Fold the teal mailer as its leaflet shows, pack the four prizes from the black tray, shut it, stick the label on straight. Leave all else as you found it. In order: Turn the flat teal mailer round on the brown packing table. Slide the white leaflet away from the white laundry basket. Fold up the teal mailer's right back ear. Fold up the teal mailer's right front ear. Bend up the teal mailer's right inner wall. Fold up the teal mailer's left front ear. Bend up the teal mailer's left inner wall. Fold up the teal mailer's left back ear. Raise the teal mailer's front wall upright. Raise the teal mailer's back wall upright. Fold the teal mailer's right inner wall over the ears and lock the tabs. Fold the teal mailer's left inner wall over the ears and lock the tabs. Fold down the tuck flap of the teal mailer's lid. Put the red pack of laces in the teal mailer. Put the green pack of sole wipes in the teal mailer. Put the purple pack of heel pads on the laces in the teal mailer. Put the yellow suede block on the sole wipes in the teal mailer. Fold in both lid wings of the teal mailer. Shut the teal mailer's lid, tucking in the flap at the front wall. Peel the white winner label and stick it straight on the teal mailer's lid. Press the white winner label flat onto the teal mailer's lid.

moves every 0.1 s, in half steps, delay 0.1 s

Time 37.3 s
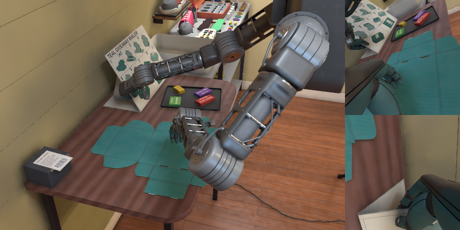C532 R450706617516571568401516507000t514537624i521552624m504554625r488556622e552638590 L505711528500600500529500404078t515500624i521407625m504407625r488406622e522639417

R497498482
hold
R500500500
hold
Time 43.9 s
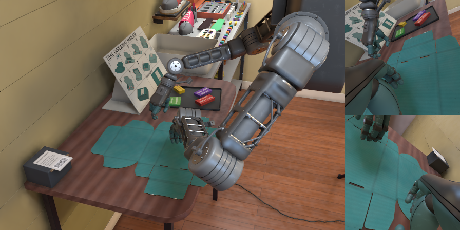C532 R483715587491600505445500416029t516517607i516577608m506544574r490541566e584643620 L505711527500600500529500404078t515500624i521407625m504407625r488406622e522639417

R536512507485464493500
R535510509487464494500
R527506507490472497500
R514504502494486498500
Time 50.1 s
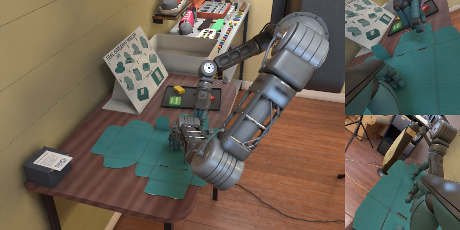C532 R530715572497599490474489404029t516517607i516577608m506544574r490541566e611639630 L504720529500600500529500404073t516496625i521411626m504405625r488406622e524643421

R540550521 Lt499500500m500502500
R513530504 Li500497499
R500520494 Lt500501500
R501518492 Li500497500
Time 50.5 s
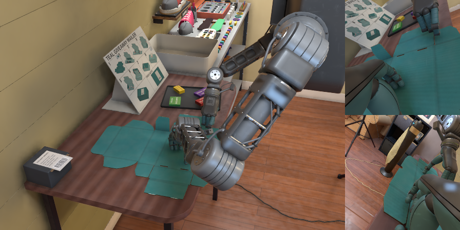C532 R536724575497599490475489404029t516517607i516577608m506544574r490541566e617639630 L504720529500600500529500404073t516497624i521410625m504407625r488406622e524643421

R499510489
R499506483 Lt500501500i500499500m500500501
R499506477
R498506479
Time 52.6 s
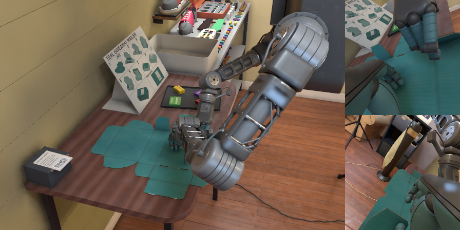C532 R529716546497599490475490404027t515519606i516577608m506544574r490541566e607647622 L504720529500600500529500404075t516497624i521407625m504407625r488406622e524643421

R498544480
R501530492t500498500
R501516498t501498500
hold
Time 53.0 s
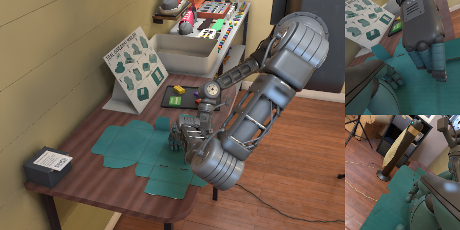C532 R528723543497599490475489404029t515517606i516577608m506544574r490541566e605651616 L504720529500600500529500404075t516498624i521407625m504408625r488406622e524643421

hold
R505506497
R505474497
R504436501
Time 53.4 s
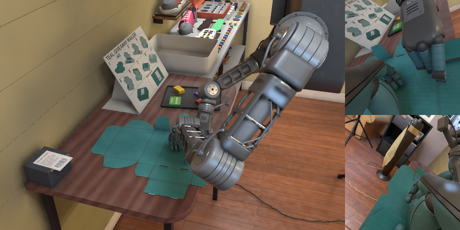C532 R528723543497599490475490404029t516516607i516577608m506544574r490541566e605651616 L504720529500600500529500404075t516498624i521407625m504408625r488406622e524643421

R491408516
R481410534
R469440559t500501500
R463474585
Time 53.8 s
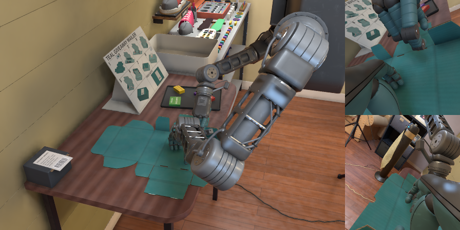C532 R525706546496599490474490404030t516516607i516577608m506544574r490541566e605646623 L504720529500600500529500404075t516497624i521407625m504407625r488406622e524643421

R465502598
R472520600
R483534600
R491542600
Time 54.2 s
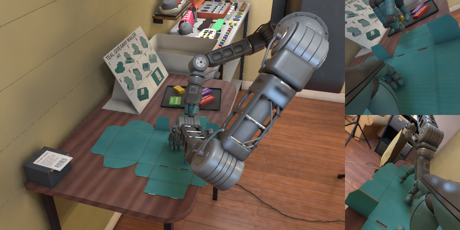C532 R518706569497599490475489404029t516517607i516577608m506544574r490541566e604641628 L504720529500600500529500404075t516497624i521407625m504407625r488406622e524643421

R498546598
R503550595
R509558591
R513562579
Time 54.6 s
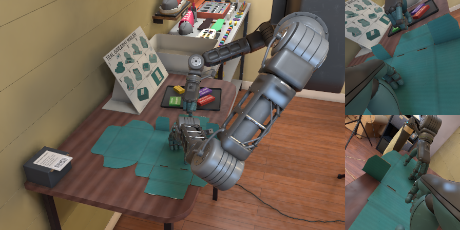C532 R518716591497599489474489404029t516517607i516577608m506544574r490541566e605639630 L504720529500600500529500404075t516498624i521407625m504407625r488406622e524643421

R509548545
R503528509
R502520494
R500518494
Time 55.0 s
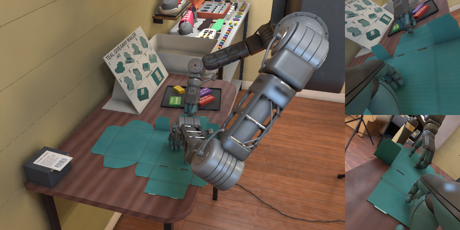C532 R519724599497599489475489404029t516517607i516577608m506544574r490541566e604641628 L504720529500600500529500404075t516498624i521407625m504407625r488406622e524643421

R499510489
R500510481
R500510475
R500510475
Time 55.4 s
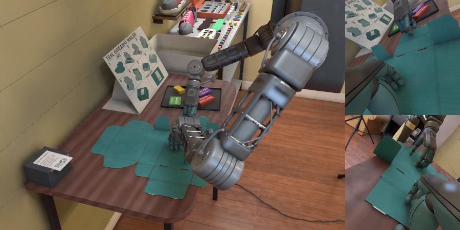C532 R518725598497600491474490404029t516517607i516577608m506544574r490541566e603642627 L504720529500600500529500404076t516498624i521407625m504408625r488406622e524643421

R502510482
hold
hold
R507498492
R506484494
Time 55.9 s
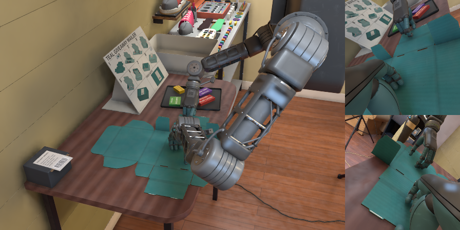C532 R517725596497600491474491404029t516516607i516577608m506544574r490541566e603642626 L504720529500600500529500404076t516499624i521407625m504408625r488406622e524643421

R503470490
R498462485
R498460474t500501499e502484513
R495460463
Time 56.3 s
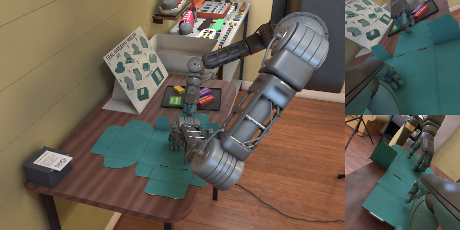C532 R518720595497599490474490404031t516515608i516577608m506544574r490541566e604641628 L504720529500600500529500404075t516498624i521407625m504408625r488406622e524643421

R493462450t500503498
R490470438
R488482431t499504498
R489496427
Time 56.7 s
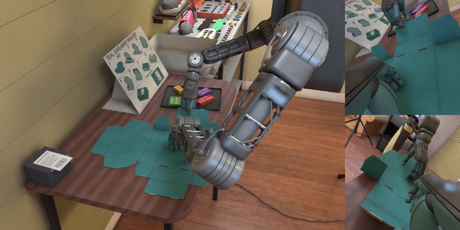C532 R516711589497600491474491404031t517514607i516577608m506544574r490541566e604638630 L504720529500600500529500404076t515499624i521407625m504409625r488406622e524643421

R495510444t498503499
R500512475t498500500
R510494522t499498500
R520472555t499496501 L506514489
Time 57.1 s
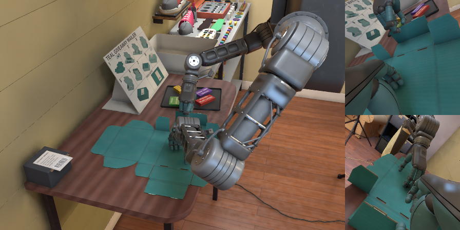C532 R513709579497600491474490404025t516521605i516577608m506544574r490541566e601640628 L504720529500600500529500404075t516498624i521407625m504407625r488406622e524643421

R535446555t500497501 L506482489
R542438534 L503448490e486478479
R527458513 L499448497t499502500i500499500m501500500
Rt501499500 L497478501m500499500
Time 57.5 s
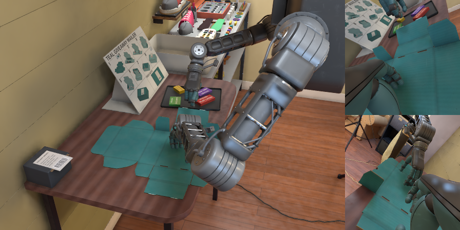C532 R520700588497599490474489404028t515517606i516577608m506544574r490541566e609633635 L505715527500600500529500404076t516498624i521407625m504407625r488406622e523641418

hold
hold
hold
hold
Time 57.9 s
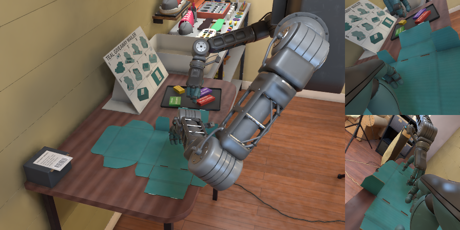C532 R521698589497599490474489404029t516517607i516577608m506544574r490541566e610631636 L505712528500600500529500404078t515500624i521407625m504406625r488406622e522640418

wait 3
Lt500501500m500501500
Lt500503500i498496500m500514497r500507499
Lt500507500i496492500m501538481r500527492
Lt500510499i495490499m502544463r502550467
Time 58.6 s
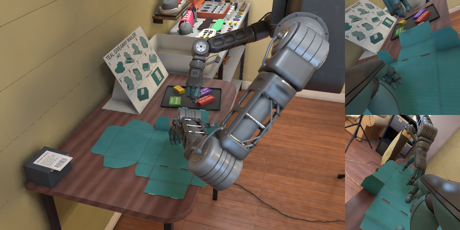C532 R521698589497599490474489404029t516517607i516577608m506544574r490541566e610632636 L505712528500600500529500404078t515501624i521406625m504410625r488408622e522640418

Lt500509499i496492499m502530458r502543451
Lm501513473r503522457
Lr501504477
Lm500502493r500500492
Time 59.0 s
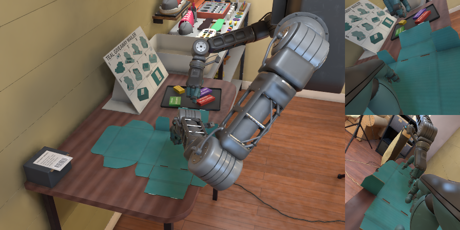C532 R521698589497599490474489404029t516517607i516577608m506544574r490541566e610632636 L505712528500600500529500404072t515512623i515395624m506456580r490460571e522640418

Lr500500497
Rt500499501i500501502m500499501
Rt501495508i500507510m500501510r500499504
Rt501487515i501521515m499513533r500500524
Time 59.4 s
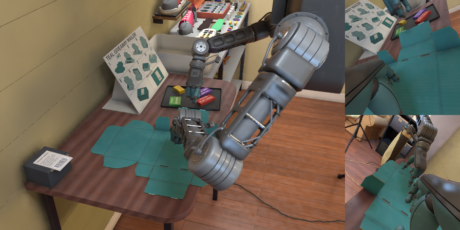C532 R521698589497599490474489404029t516517607i516578608m506544574r490541566e610632636 L505712528500600500529500404071t515512623i515395624m506457574r490460566e522640418

Rt499478515i504521513m498543547r498526550
Rt496477508i505521505m499557538r498554550
Rt501485501i504505502m499549516r498563528
Rt500494499m500520501r500542505
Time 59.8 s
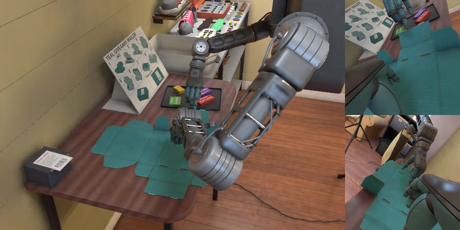C532 R521698589497599490474489404082t515495624i519603624m504581624r488563617e610632636 L505712528500600500529500404071t515512623i515395624m506457574r490460566e522640418

Rt500498500i501499501m500509499
Rt499499500i500502500r500506498
Rt499510501i500489500m500491500r500494499 L491502495500504500500t501488501i500508501
Rt500511501i500489501m500488500r500489500 L468504475503516499500t501484501i500512502
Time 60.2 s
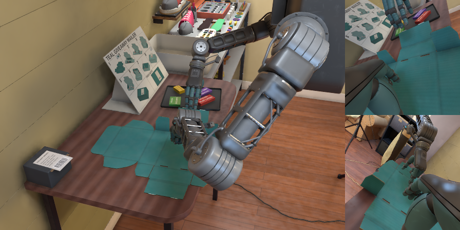C532 R521698589497599490474489404096t515488623i521605625m504606625r488605622e610632636 L505712528500600500529500404070t515512623i515396624m506457574r490460566e522640418

R500500500t500512501i500489500m500488500r500488500 L444506457504526499500t500486499i500512501
Rt500505500r500495500 L430504449506528502500t500490493
R497500489501504498500t500503500i500499500m500499500r500497500 L432506449506528502500t500489486i500501498
R488502450503514499500i500499500m500499500r500499500 L432508449506528500500t501490485i500505490
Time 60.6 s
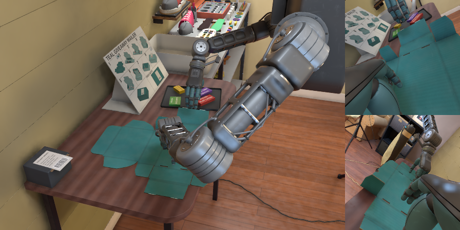C532 R521698589497599490474489404075t515501624i521591625m504592625r488593622e610631636 L493713519500600503511503401044t516492620i515411626m506457574r490460566e515631415

R477504413504524499500t500504500i500498500m500499500r500498500 L432510449504528499500t500496491i500509485
R472504397505528497500t500502500i500499500 L434516450504528501500t500497495i501510483
R472504397505530497500t500501500 L436522457506530500500t500496498i500501503r500500499
R474504397503530497500t500499500 L436532463506530500500t501487496i501509504m500500497r500500497
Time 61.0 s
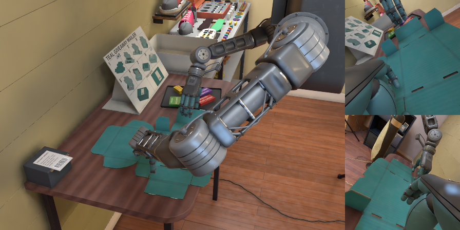C532 R516699571497600494457493410072t515504624i521590625m504591625r488591622e607637632 L478716509501600507490507401030t516484608i516421610m506457574r490460566e512625415

R476512398503530497500 L444536470504528499500t500499499i500502496m501500500r499500500
R478534409505530497500 L470524482502516501500t500495499i501510489m500500499r500500499
R484560424505530497500 L492506493501506503500t500491498i502513489m500500497r500500497
R494584446505530497500 L501500498t500502500i500499497m500500501r500500501
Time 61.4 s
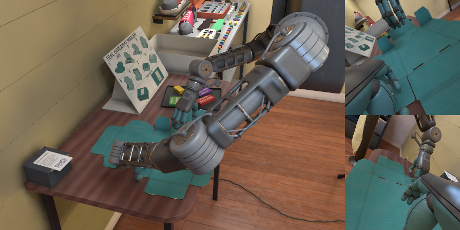C532 R510704550499600497438497421073t515503624i521591625m504591625r488591622e600647621 L469721504503599510474511404020t516478606i517429608m506457573r490460565e512631422

R500592468504526499500 Lt500508501i499491501r500500502
R502570488502516501500
R501544498
R499532502
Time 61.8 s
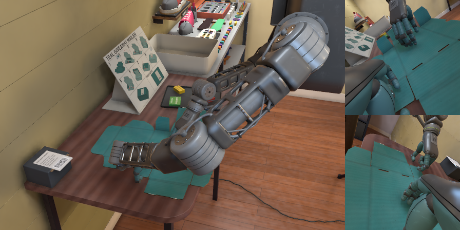C532 R510720544500600499427499432073t515503624i521591625m504591625r488591622e602655609 L469721504503599510474511404027t516482606i516423608m506457574r490460566e512631422

R501530503
R507532504
Rt498505501 L503502499
Rt498506501m499504501
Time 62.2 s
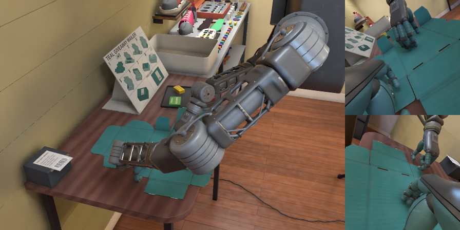C532 R508721543499600499427499432076t517499624i521590625m505588624r488591622e601656608 L468721504502599510474511404028t516483607i516423608m506457574r490460566e512631422

Rt497507501
Rt497508501m499505501
Rt497509501i500501500
Rm499506502 L503498499
Rt497510501 L503498497
Rt496511501m498506502
Rm498507502
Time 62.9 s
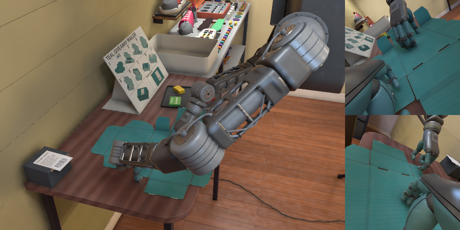C532 R509721544499600500427499432075t516499624i521591625m505589625r488591622e601656608 L469721504502599510474511404028t516483607i516423608m506457574r490460566e512631422

Rt496512500
Rt496512500
Rt496513500m499507502 L502504501
Rm499507502 L504510501
Rt496514501m499508502 L503516503
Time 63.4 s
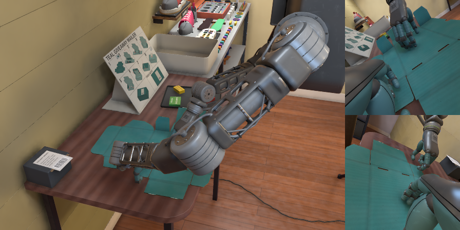C532 R509721544499600499427499432075t516500624i521591625m504590625r488591622e601656608 L469722504502599510474511404028t516483607i516423608m506457574r490460566e512631422

L503518503
Rt496514501 L503512505
Rt495515500 L505508510
Rm498509502 L507508517
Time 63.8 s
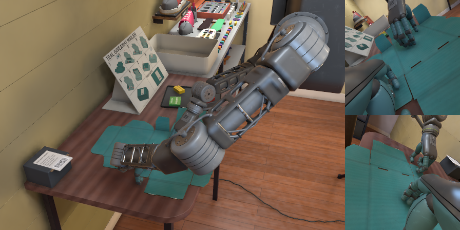C532 R509721544499600499427499432075t516500624i521591625m504590625r488591622e601656608 L469724505502599510474510404028t517483607i516423608m506457574r490460566e512633424

Rt495516500 L509508519501500498500t499500500
Rt495517500 L508508513
Lt499501500
Rt495517500m499509502
